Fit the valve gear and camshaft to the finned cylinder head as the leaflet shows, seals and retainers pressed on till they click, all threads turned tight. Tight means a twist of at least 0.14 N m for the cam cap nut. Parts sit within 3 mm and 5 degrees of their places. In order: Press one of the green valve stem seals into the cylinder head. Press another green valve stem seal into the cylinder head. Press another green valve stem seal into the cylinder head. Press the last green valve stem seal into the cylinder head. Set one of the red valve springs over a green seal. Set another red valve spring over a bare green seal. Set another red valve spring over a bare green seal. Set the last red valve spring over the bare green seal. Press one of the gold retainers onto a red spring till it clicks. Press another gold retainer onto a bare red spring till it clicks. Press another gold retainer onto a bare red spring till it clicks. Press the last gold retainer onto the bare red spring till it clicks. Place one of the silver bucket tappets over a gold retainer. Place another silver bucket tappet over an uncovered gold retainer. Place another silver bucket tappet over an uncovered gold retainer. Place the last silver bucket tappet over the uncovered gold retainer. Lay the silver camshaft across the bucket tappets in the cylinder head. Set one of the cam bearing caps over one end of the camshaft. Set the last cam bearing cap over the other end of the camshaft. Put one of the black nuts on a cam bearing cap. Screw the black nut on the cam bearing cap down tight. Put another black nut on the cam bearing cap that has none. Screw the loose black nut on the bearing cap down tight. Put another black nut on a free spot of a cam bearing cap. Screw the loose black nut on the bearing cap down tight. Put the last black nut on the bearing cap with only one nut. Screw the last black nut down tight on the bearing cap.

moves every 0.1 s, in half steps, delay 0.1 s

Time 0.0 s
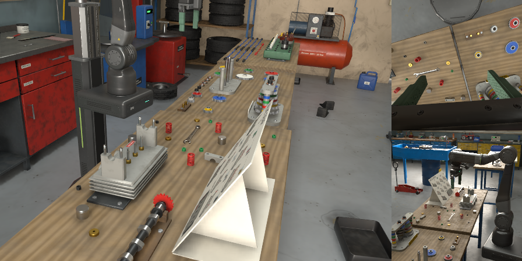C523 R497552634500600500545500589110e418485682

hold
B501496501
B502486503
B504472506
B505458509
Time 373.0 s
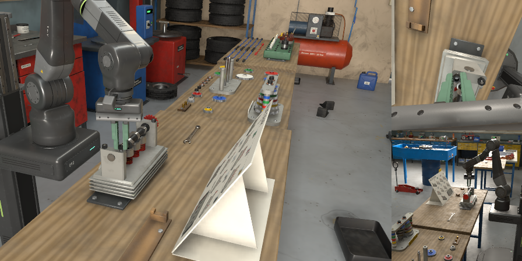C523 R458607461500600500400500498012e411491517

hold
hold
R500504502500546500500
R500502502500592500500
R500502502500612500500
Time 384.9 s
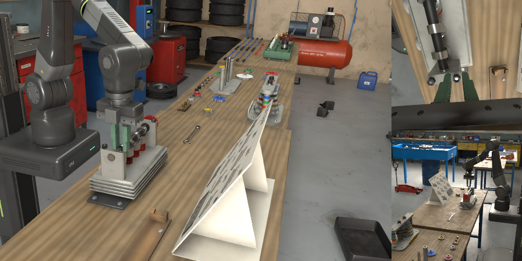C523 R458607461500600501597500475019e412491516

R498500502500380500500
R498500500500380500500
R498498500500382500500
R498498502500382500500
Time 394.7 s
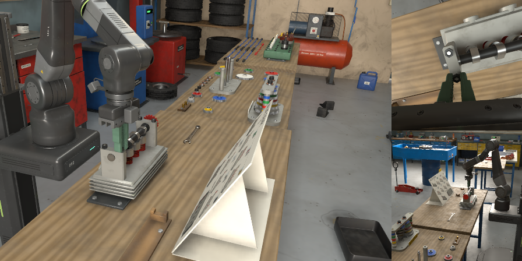C523 R458608461499600500563500578012e412491516

R500498502500618500500
R500498502500620500500
R500498502500620500500
R500498502500618500500
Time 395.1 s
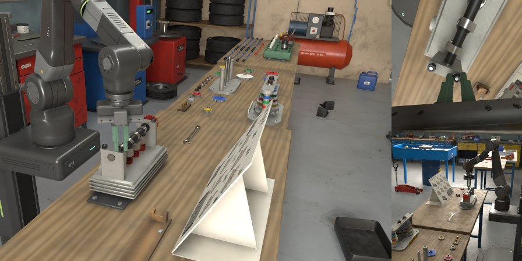C523 R458608461500600501600500502012e412491516

R500498502500618500500
R500498502500620500500
R500498502500620500500
R500498502500618500500
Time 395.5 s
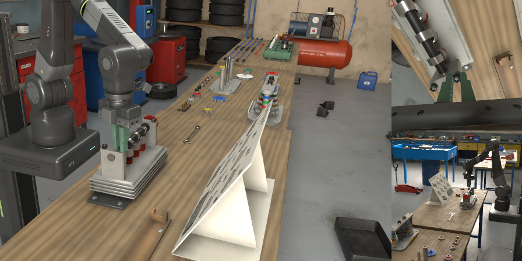C523 R458608461500600501573500432012e412491516

R500498502500618500500
R500498502500618500500
R500498502498608500500
R500498502498566500500
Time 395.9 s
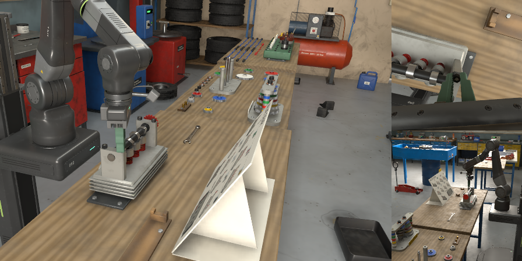C523 R458608461501600501497501400012e412491516

R500498502500524500500
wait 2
R500498502500500500510
R500498502500500500507
hold
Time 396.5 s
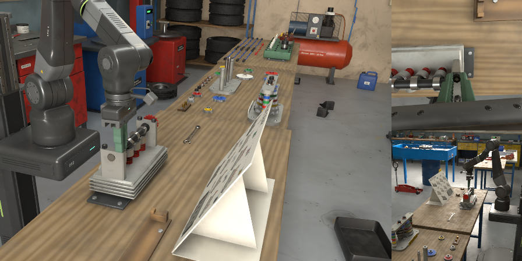C523 R458608461500600500477500403012e412491516

hold
hold
R498500502
R498500502500488500500
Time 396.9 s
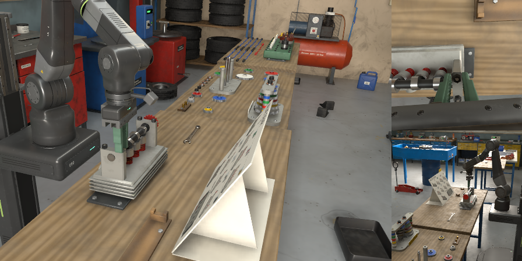C523 R458608461500600500477500403019e412491517

R498500502500446500500
R498498500500404500500
R498498500500386500500
R500500502500382500500
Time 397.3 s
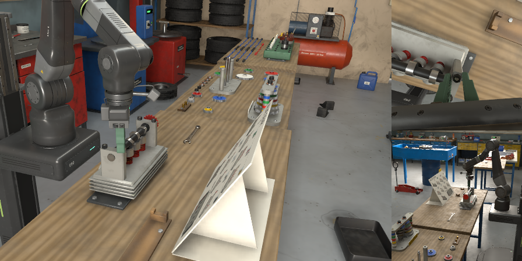C523 R458608461500600500524500403019e412491516

R500500502500382500500
R500498502500380500500
R498498502500380500500
R498500502500382500500
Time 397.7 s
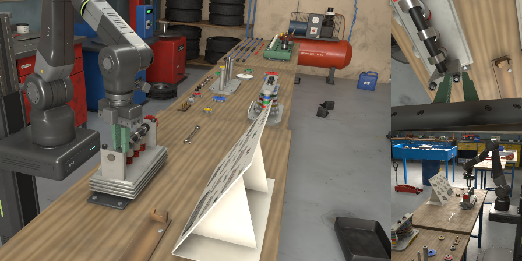C523 R458608461500600500590500456019e412491516

R498500502500382500500
R500498502500380500500
R500498502500380500500
R498498500500382500500
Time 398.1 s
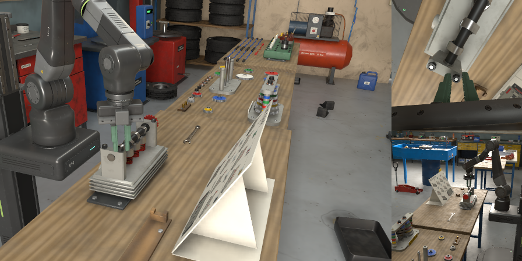C523 R458608461500600500591500541019e412491516

R498500500500382500500
R498500502500382500500
R500500502500380500500
R500498502500380500500
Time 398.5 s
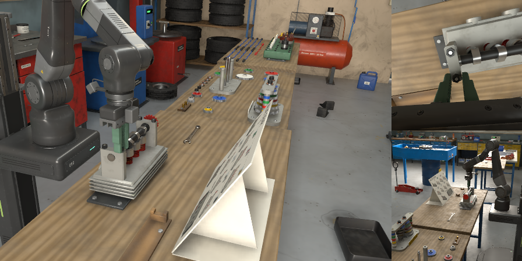C523 R458608461500600500517500599019e412491516

R498498502500382500500
R498498502500382500500
R498500500500380500500
R500500500500380500500
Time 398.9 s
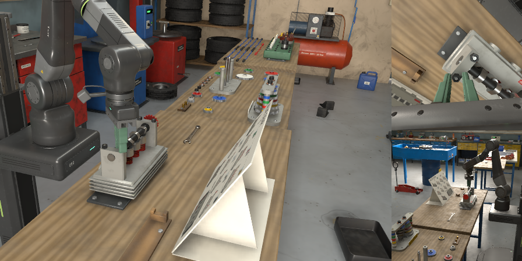C523 R458608461500600500444500583019e412491516

R500498502500382500500
R498498502500382500500
R498498502500382498500
R498500500500392498481
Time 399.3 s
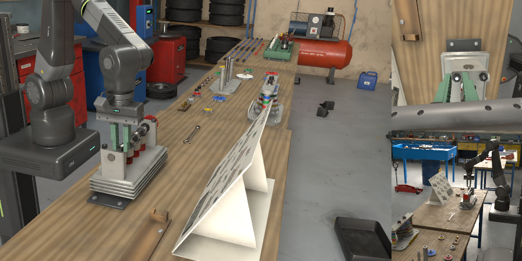C523 R458608461500600500400500500019e412491517

R500500500498434500500
R500498502498476500500
hold
R500498502
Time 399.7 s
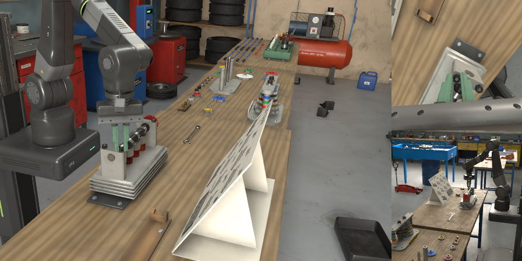C523 R458608461500600499404500471012e412491517

hold
R500498502500510500500
R500498502500550500500
R500498502500592500500
R500498502500610500500
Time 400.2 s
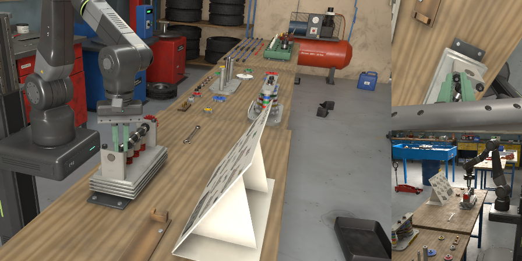C523 R458608461500600499401500485012e412491517

R500498502500614498500
R500498502500614498500
R500498502500614500500
R500498502500614500500
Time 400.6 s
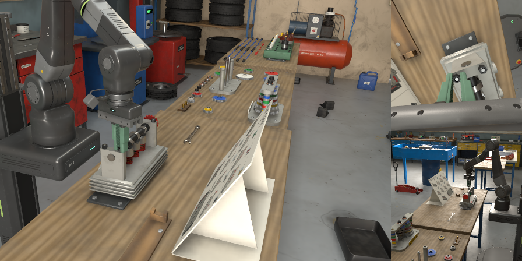C523 R458608461500600499429500570012e412491517

R500498502500614500500
R500498502500614500500
R500498502500612500500
R500498502500612500500
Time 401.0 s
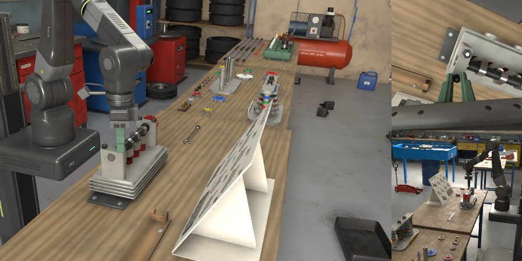C523 R458608461499600500494500600012e412491516

R500498502500614500500
R500498502500614500500
R500498502500614500500
R500498502500614498500
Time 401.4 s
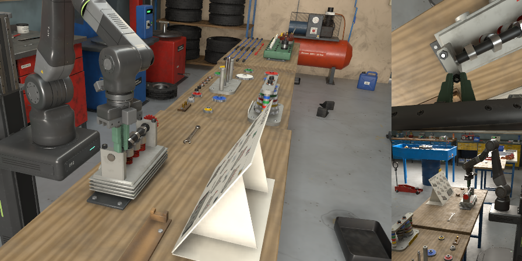C523 R458608461499600500569500572012e412491516

R500498502500614500500
R500498502500614500500
R500498502500614500500
R500498502498612500500
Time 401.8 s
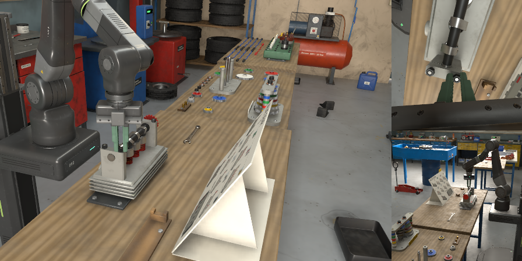C523 R458608461500600501599500486012e412491516

R500498502498608500500
R500498502500588500500
R500498502500566498500
R500498502500556498500
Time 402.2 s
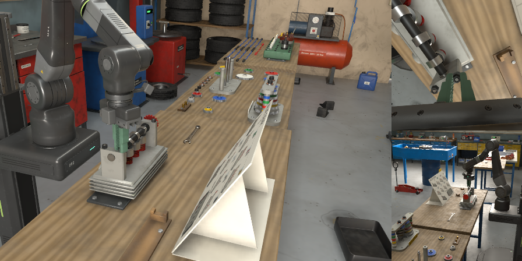C523 R458608461500600501571501429012e412491516

R500498502500554500500
R500498502500554500500
R500498502500550500500
R500498502500532500500
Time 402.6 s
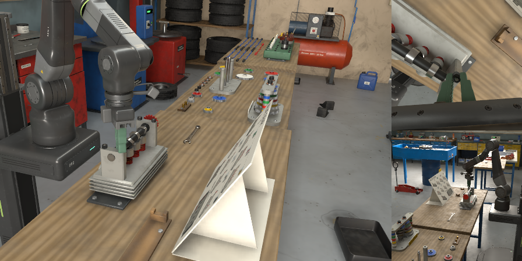C523 R458608461500600500538500407012e412491516

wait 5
R498498502
hold
hold
R498498502500514500500
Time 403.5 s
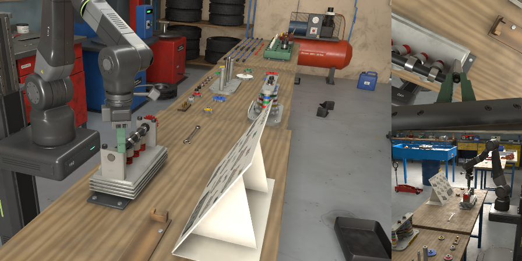C523 R458608461500600500525500403013e412491516

R498498502500526500500
R498498502500532500500
R498498502500530500500
R498498502500520500500
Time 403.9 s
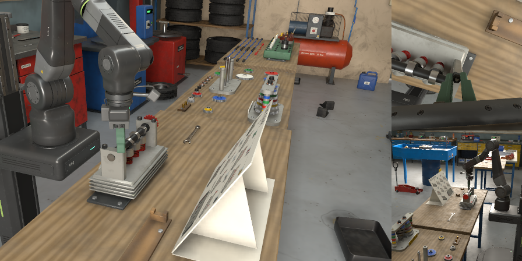C523 R458608461500600500511500401014e412491516

hold
hold
R498498502500500500512
hold
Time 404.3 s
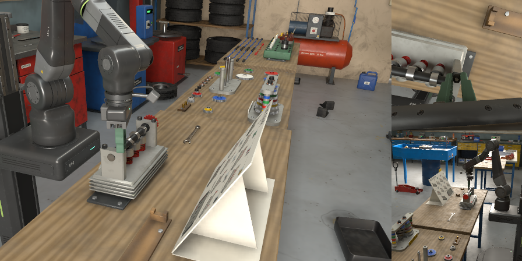C523 R458608461500600500503500400014e412491516

hold
hold
hold
hold
R498482502
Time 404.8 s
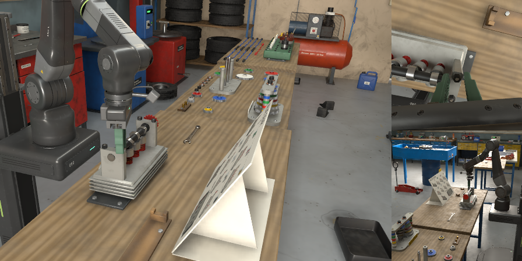C523 R458608461500600500503500400026e412491516

R496468502
R486470504500490500500
R476484507500476500500
R470494511500470500500
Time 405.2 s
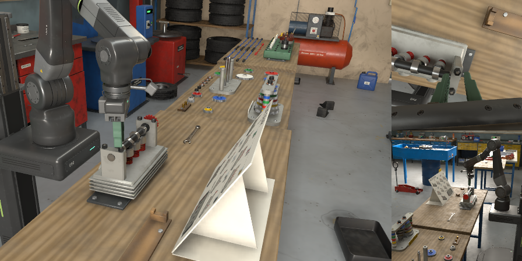C523 R455603461500600500511500401026e408490519

R466496513500468500500
R466498511500466500500
R466500511498466500500
R474508509498474500500
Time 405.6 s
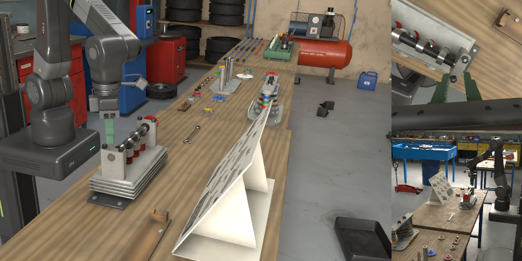C523 R449603463501600500532500405026e404488521

R482516507500484500500
R492522502
R498524502500498502500
R500516502
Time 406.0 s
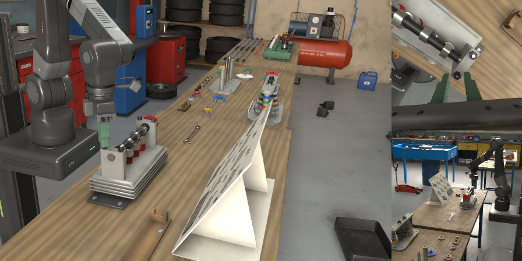C523 R446607464500600500542500409026e404488521

R500506502500500500500
hold
R498498500500500500474
hold
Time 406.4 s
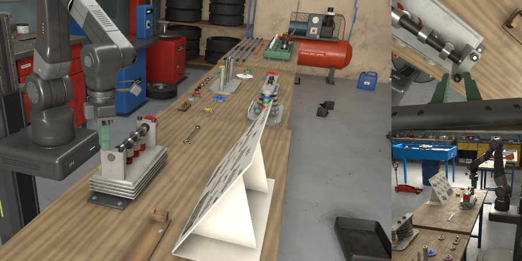C523 R446608464500600500542500409026e404489520

R500500502
hold
hold
hold
R500500502500516500500
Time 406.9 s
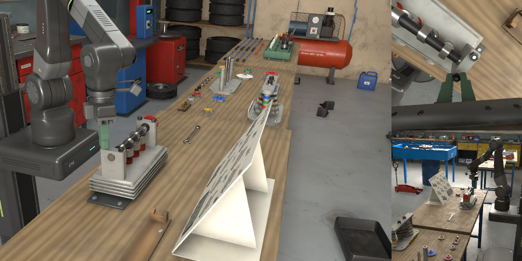C523 R446608464500600500542500409013e404489520

R500500502500532500500
R500500502500540500500
R500500502500540498500
R500500502500540498500
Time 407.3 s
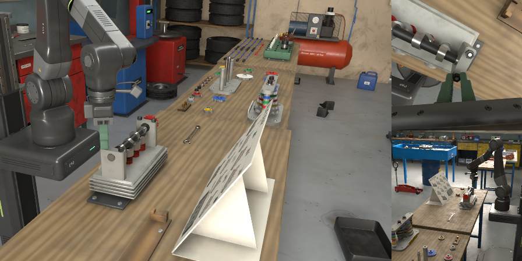C523 R446608464500600500522500403013e405489520

R500500502500538500500
R500500502500524502500
hold
hold
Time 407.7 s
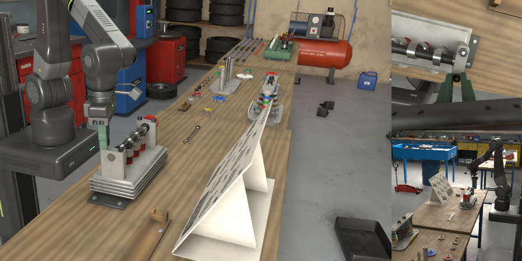C523 R446608464500600500502500400014e405489520

R498500502500502498512
hold
hold
hold
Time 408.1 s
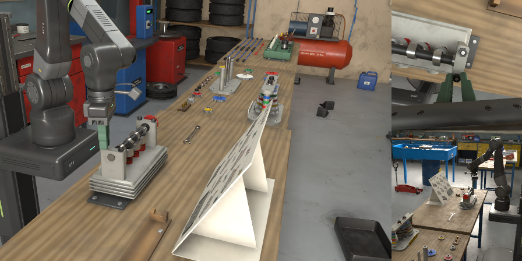C523 R446608464500600500501500400014e404489521

hold
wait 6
R502500500
hold
R500500502
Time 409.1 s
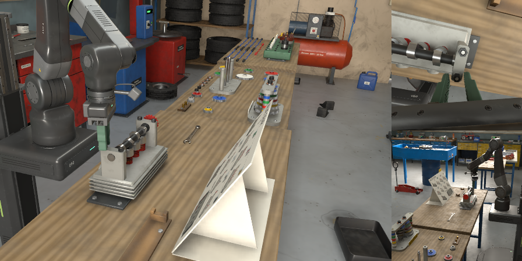C523 R446608464500600500501500400026e405489520

hold
R498496502500500500525
R500484502
R500466500
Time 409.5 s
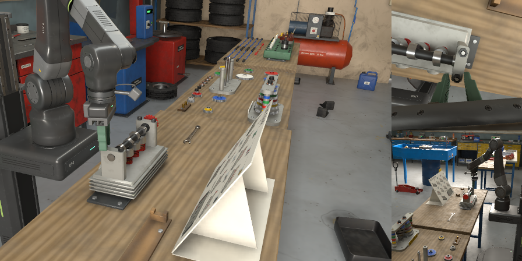C523 R446608464500600500501500400026e404489520

R498446502
R494432502
R486428504
R480428507
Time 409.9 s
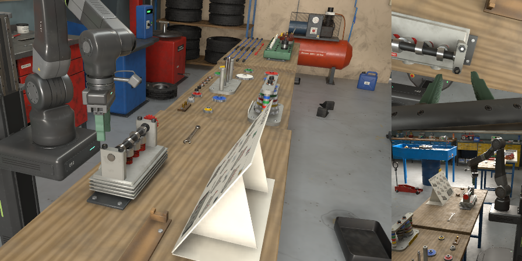C523 R446596464500600500501500400051e397486527

R474430509
R474434509
R478448507
R484464504
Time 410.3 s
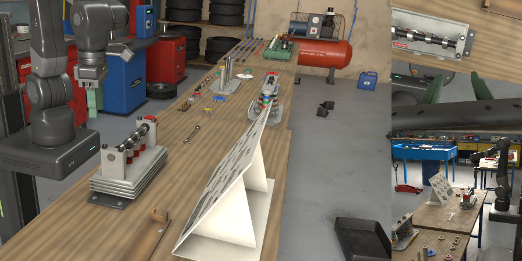C523 R441583466501600500501500400051e390485533

R492482504
R498494502
hold
hold
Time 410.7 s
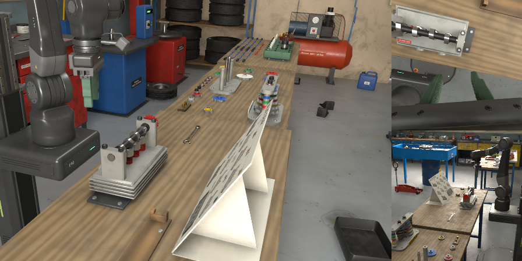C523 R439578466500600500501500400051e387485535

hold
hold
hold
hold
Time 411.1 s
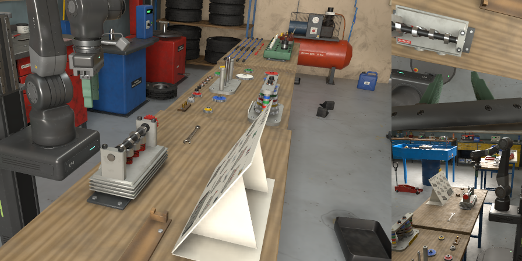C523 R439578466500600500501500400051e387485535

hold
hold
hold
hold
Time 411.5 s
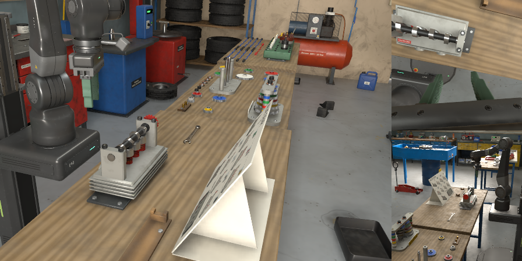C523 R439578466500600500501500400051e387485535

done
